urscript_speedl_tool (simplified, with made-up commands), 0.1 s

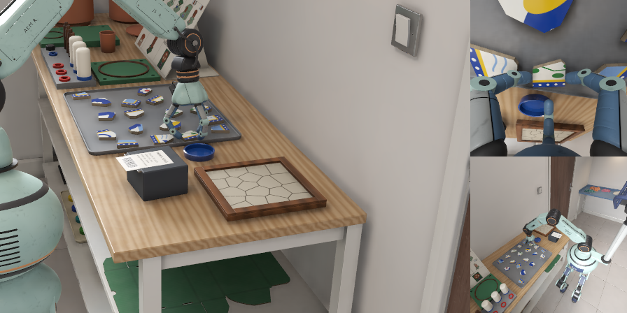R -80 794 1832, 11 98 -15, 99 -10 8, 57, tips 0 -37 139, 32 19 138, -32 19 138. Base. Camera 813, 2 42 91, 100 -4 0

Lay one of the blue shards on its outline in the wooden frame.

speedl(in_tool([0.000, 0.000, 0.000, 0.00, 0.00, 0.00]), a=5)
rq_move(167)
set_thumb([0.000, 0.041, -0.020])
set_index([-0.011, -0.006, 0.000])
set_middle([0.011, -0.006, 0.000])
set_base([0.000, 0.000, 0.00])
